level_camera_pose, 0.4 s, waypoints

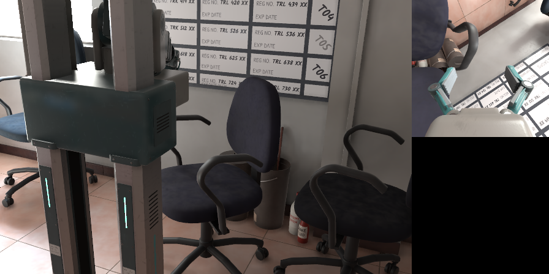R -163 447 1821, -9 79 61, -70 -48 52, 96. Base. Camera 1282, 0 34 94, 100 -1 0
R459612705491579561430452552096 B500500500

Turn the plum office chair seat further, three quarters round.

R459611705491579561430452552096
